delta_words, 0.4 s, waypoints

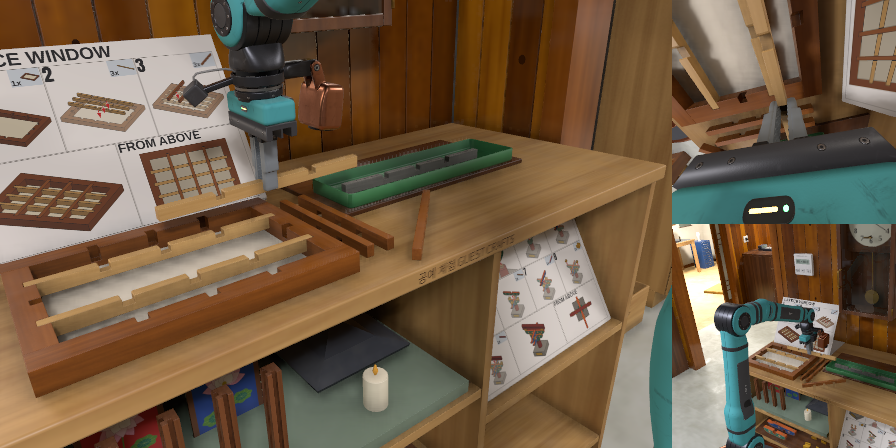R -110 231 720, -2 100 6, -58 -6 81, 11. Camera 307, -2 39 92, 100 4 0

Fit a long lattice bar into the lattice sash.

R left 74 down 2 near 115 tipnear 3 tipright 2 close 11
